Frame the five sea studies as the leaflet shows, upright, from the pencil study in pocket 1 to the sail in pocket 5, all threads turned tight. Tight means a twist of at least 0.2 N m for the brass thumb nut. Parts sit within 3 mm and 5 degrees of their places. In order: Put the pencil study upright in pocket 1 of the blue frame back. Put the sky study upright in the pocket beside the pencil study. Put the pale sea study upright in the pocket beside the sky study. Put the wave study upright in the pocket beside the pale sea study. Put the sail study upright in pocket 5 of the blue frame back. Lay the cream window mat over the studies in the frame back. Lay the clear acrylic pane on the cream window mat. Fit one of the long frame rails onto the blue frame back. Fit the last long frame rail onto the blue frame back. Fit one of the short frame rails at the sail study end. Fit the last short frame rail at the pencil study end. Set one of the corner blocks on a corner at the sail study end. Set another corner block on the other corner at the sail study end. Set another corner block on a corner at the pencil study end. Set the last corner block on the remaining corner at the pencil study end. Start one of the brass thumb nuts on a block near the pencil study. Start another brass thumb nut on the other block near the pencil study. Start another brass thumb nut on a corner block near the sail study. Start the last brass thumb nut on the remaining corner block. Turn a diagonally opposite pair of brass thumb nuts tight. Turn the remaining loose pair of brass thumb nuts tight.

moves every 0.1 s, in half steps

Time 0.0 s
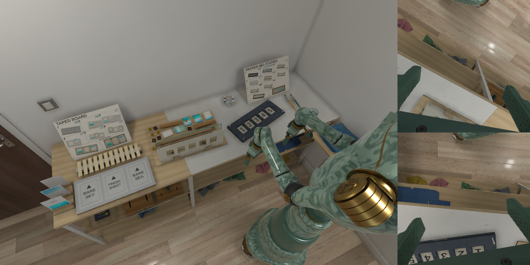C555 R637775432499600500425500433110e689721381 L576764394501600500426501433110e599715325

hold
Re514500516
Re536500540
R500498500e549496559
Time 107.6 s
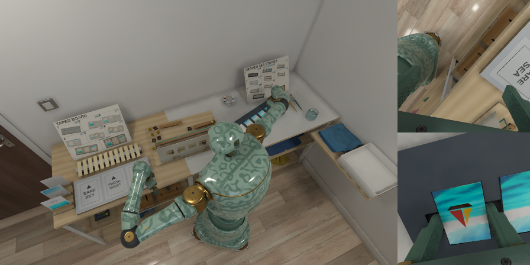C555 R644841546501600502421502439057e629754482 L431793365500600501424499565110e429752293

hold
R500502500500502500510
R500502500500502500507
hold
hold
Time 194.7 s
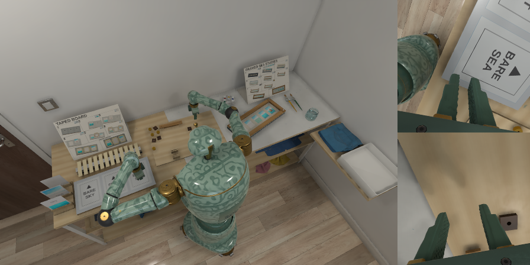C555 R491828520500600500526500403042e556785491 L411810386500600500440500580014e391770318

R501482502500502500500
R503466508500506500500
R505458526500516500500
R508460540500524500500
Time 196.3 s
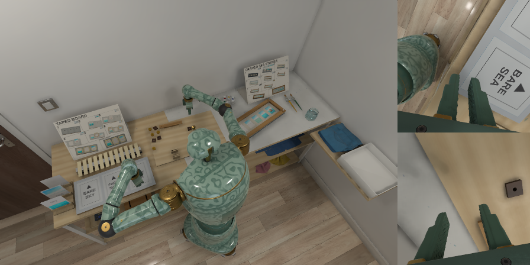C555 R477818523500600500516500401042e544777492 L410810373500600500433500574014e395770306

B488505558
B489504552
B492503539
B496502521
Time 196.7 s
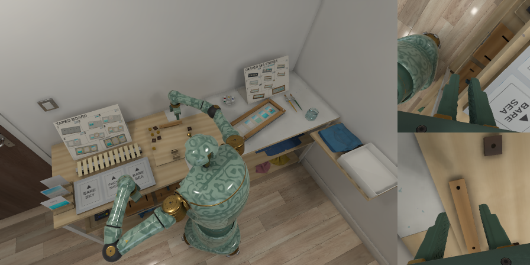C555 R457818510500600500529500404042e526777489 L411810353500600501424500565014e406770282

hold
hold
hold
hold
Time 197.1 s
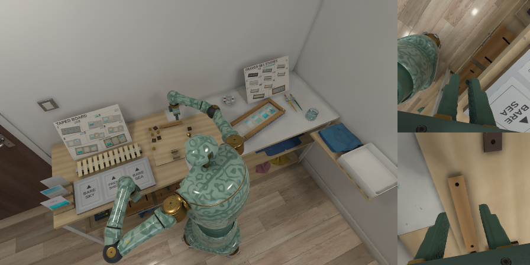C555 R457818510500600500529500404042e525777488 L411810352500600501423500564014e407770281

hold
hold
R502516506
R502534512500502500500
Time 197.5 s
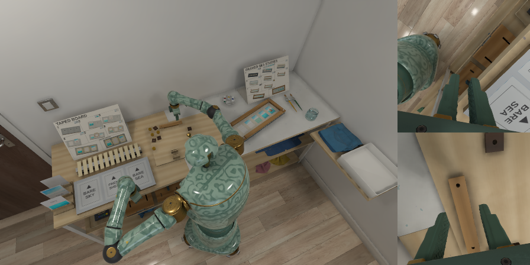C555 R457820511500600500529500404042e525778488 L411810352500600501423500564014e407770281

R500542511
R501536508
R501520504
hold
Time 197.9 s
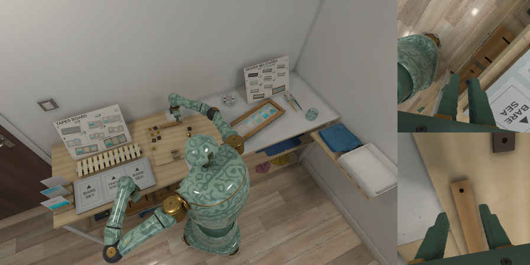C555 R457827513500600500529500404042e524782487 L411810352500600500423500564014e407770281

hold
hold
R502500499
R495510498
R483524493
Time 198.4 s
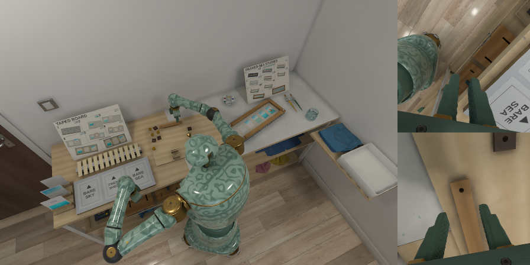C555 R456828513500600500528500404042e524782487 L411810352500600500423500564014e407770281

R473536490
R471542491
R476540493
R488532496
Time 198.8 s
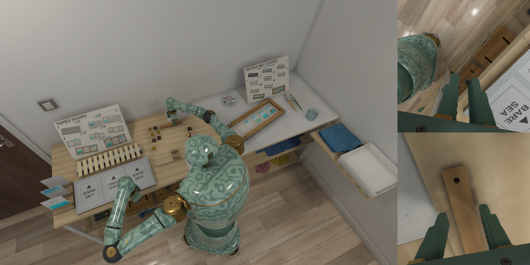C555 R451837511500600500528500404042e518786484 L410810352500600500423500564014e407770281

R497528499
R500524500
R500518500
hold
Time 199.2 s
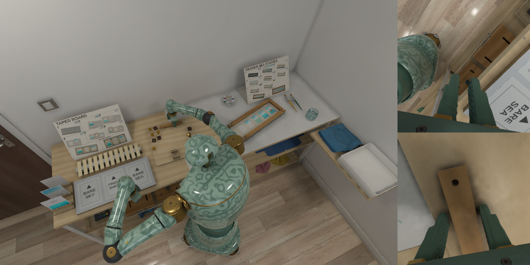C555 R450841511500600500529500404042e518788483 L410810352500600500423500564014e407770281

R502502499
R502500499500500500460
R502500499500500500460
R502500499500500500469
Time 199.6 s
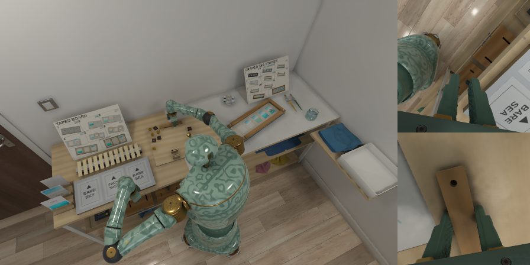C555 R450841511500600500529500404030e518788483 L410810352500600501423500564014e407770281

hold
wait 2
R502478499
R504456501500502500500
R523446498502506499500
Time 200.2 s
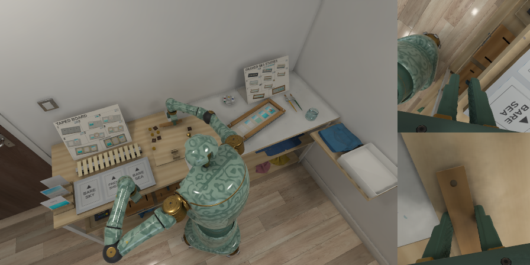C555 R451836511500600500528500404030e518786484 L410810352500600500423500564014e407770281

R547450494503510501500
R577460490501516502500
R598470484496522501500
R609480478492526501500
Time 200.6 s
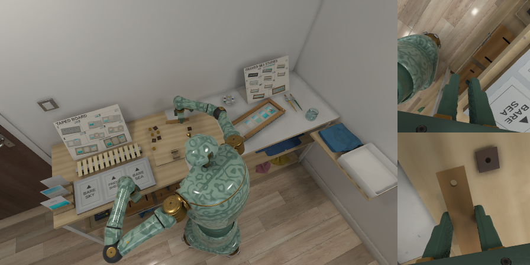C555 R468828509498600502515502401030e536784490 L411810352500600501423500564014e407770281

R610484476490526501500
R611486473487526500500
R611486471487526498500
R611486471485530499500
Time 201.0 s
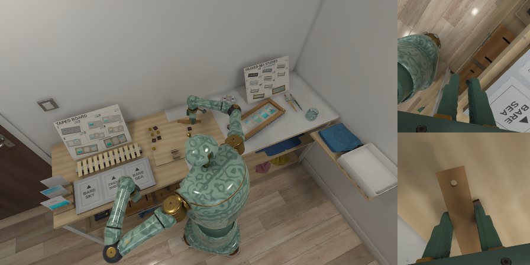C555 R491825503497600495496494400030e560781492 L410810352501600501423500564014e407770281

R611486471485532499500
R609486472487532500500
R611484471487534500500
R609484472489534498500
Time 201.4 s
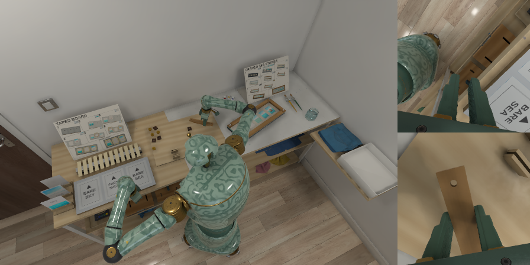C555 R513823497494599487472486405030e584774487 L411810352500600501423500564014e407770281

R610486474490536497500
R610488476495538498500
R611490478499538498500
R613494479502538495500
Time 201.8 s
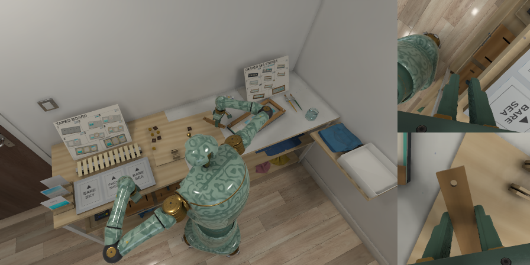C555 R536821493492599487448485416030e605764473 L411810352500600501423500564014e407770281

R611498478504536494500
R612506475508534493500e569454401
R609510472509532490500e558462401
R603514468511528490500e549468400
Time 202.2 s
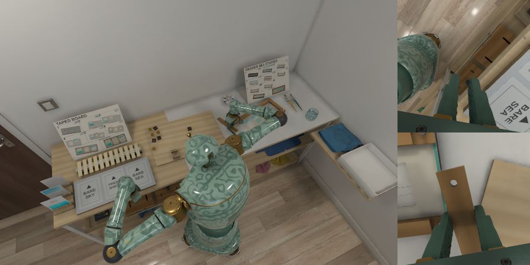C555 R559822487495600495428493431030e620753453 L411810352500600501423500564014e407770281

R594518467511524490500e537474406
R570524471508516493500
R542526481504510494500
R520518491
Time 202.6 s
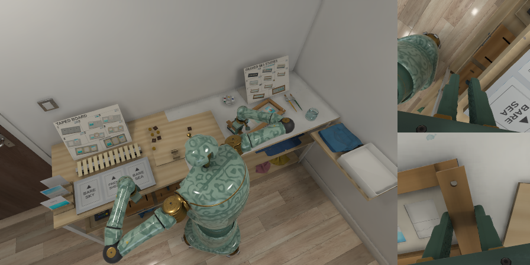C555 R572828482500600500421500439030e625750438 L411810352500600501423500564014e407770281

hold
hold
hold
R508506504501500502500
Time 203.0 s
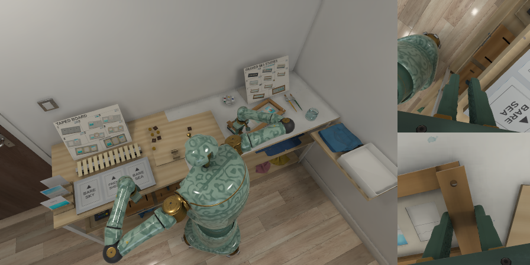C555 R572828482500600500421500439030e625750438 L411810352500600501423500564014e407770281

R515514505503502503500
R514516504
R507512502
R503506501
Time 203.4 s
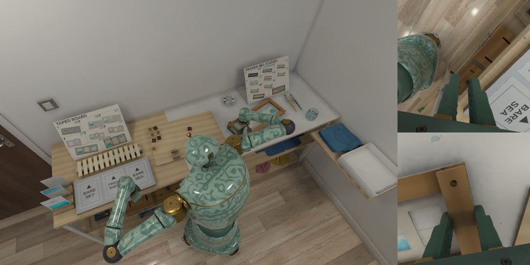C555 R575831483499600501420500439030e626751436 L411810352500600501423500564014e407770281

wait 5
R499500498
hold
hold
hold
R500500500
R500502500
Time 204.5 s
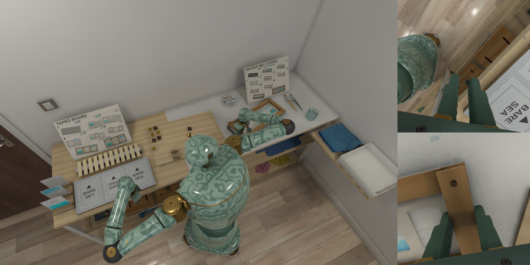C555 R574831483499600502420500439030e626751436 L411810352500600500423500564014e407770281

R499504498
R499506498
R500508500
R500510500
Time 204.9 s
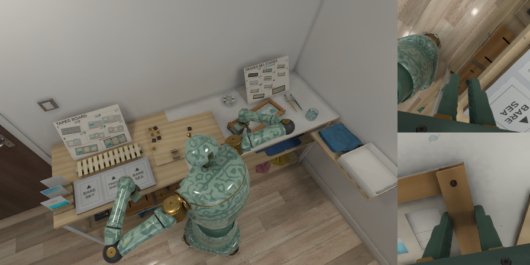C555 R574833483499600501420500439030e626751437 L411810352500600501423500564014e407770281

hold
hold
R502498499
hold
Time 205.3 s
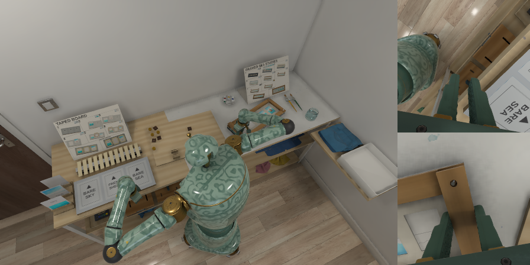C555 R574834482499600502420500439030e626752437 L411810352500600500423500564014e407770281

R500500500
R500510500e501510504
R497518499e501514508
R498520501
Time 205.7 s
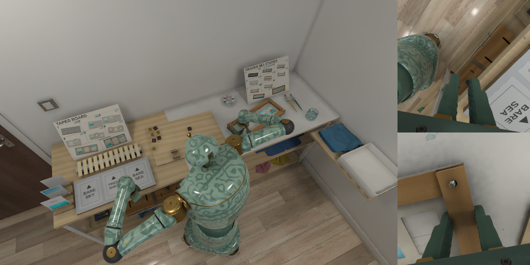C555 R574836482499600502420500439030e626753438 L411810352500600501423500564014e407769281

R499516498
R499510498
hold
R500500500500500500500
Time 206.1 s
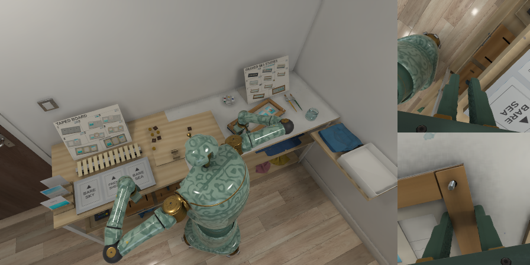C555 R574838482499600501421500439030e626754439 L411810352500600500423500564014e407769281

hold
hold
R500500500500500500510
R500500500500500500509
hold
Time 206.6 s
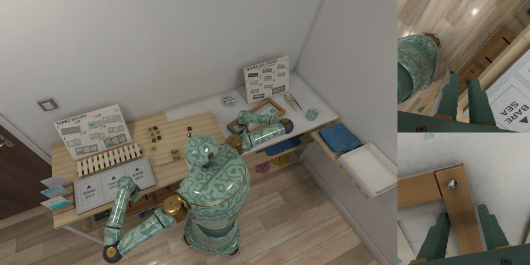C555 R574838483499600501421500439039e626754439 L411810352500600501423500564014e407769281

hold
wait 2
R496472499500498500500
R483446500500494500500
R445442500500484500500e488494527
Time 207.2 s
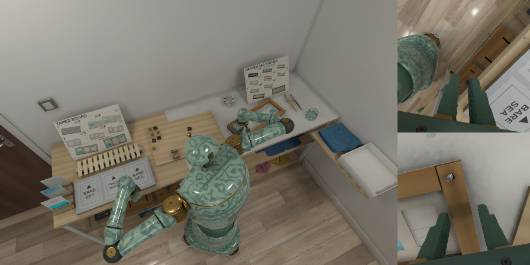C555 R572831483499600501422500437039e625751439 L411810352500600500423500564014e407769281

R406458504500474500500e473512573
R379478505500468500500e455526607
R368494500498466501500e439538621
R362500494498466501500e420556628
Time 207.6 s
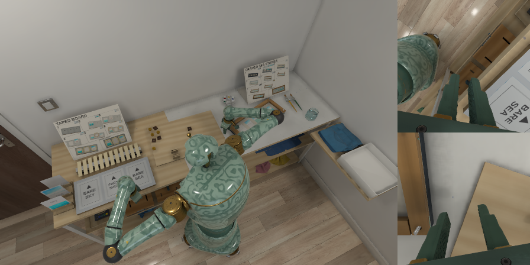C555 R550827483500600501437500423039e617756458 L411810352500600500423500564014e407770281

R363500491500468500500
R362500494501466502500
R365502495501466502500
R365502497500466500500
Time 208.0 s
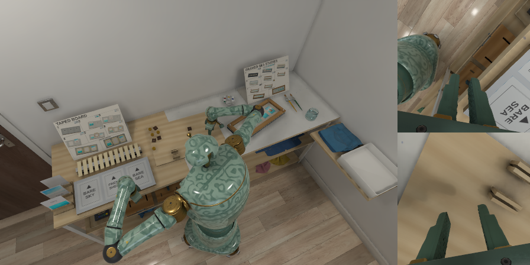C555 R518827482500600501460500408039e594770481 L411810352500600500423500564014e407769281

R365502497500468500500
R365500497501468502500
R365500497501468502500
R366500499501466502500
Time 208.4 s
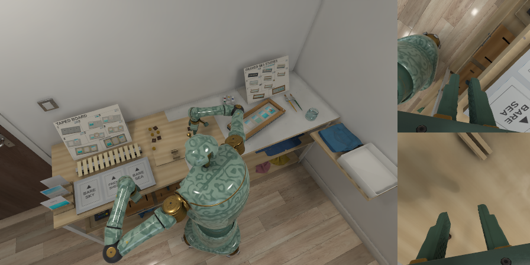C555 R493827481500600500479500402039e565780492 L411810352500600500423500564014e407769281

R366502499500466500500
R366502499500466500500
R366502499501468502500
R368502498501468504500
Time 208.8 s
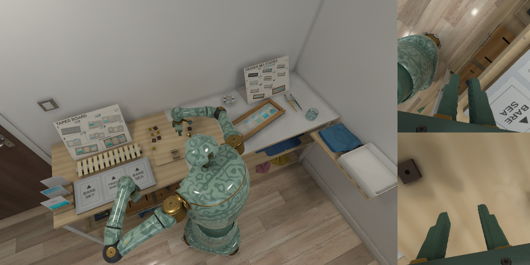C555 R461828481501600499506499400039e536784490 L410810352500600500423500564014e407769281

R366500499501466504500
R367500502503468501500
R375502502503470501500
R407508501503476503500
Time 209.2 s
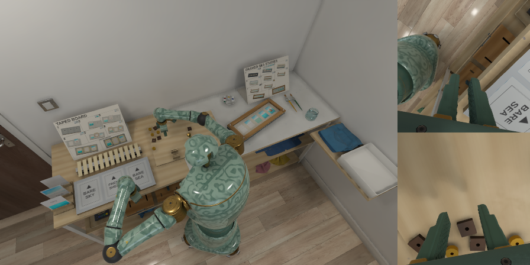C555 R434828480502600499529498404039e508784478 L410810352500600500423500564014e407769281

R439514502503484503500
R472510506503492503500
R491504505
hold
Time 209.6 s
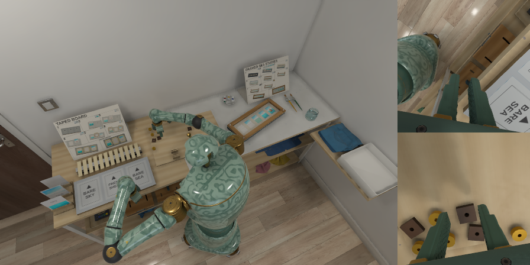C555 R429830480501600500534500406039e500783471 L410810352500600500423500564014e407769281

hold
hold
hold
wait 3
R490514495
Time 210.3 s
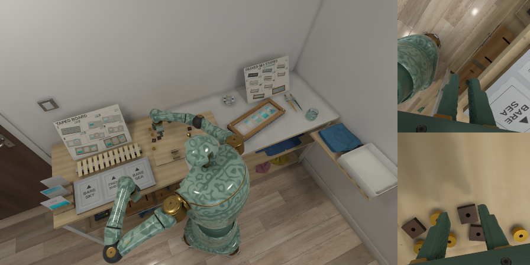C555 R429830481500600500534500406039e501784472 L410810352500600500423500564014e407769281

R480528490
R475536490
R478534491500498500500
R487530494
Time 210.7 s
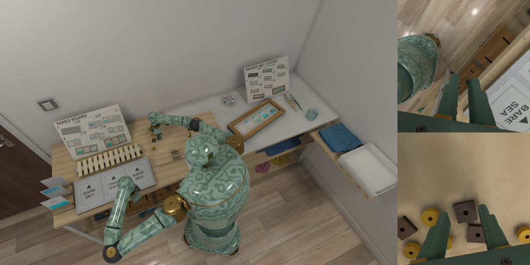C555 R425836479500600500534500406039e495785466 L410810352500600500423500564014e407769281

R497524497
R500520500
R500514500
R500506500
